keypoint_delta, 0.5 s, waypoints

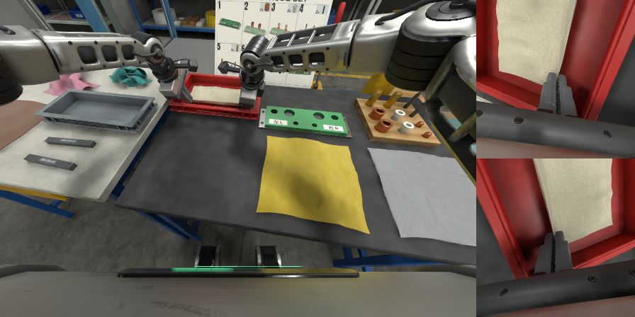R 27 358 494, -8 92 39, 15 -38 91, 2. L -186 359 527, 20 92 34, -15 38 -91, 2. Base. Head 0 55. Camera 1205, 0 82 58, 100 0 0

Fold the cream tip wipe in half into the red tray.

R500500500497507483502493516 L500500500496508481503492520 B500500500
